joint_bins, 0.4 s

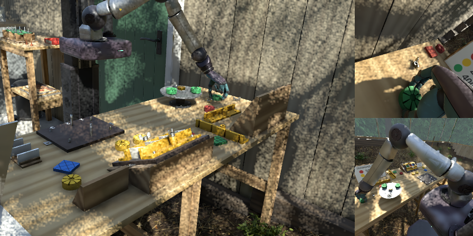R joints -37 66 16 80 77 -20 -75, 503 450 19, 0 0 -100, 86 51 0, 47, tips 15 14 124, 24 75 126, 6 77 126, -10 40 66, -22 39 59. Torso joints 752. Base. Camera 1491 -846 501, -65 67 -36, 70 72 7

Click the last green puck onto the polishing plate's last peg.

128 128 128 128 128 128 128 71 131 162 117 126 114 123 127 112 122 128 128 126 129 128 126 128 128 128 128
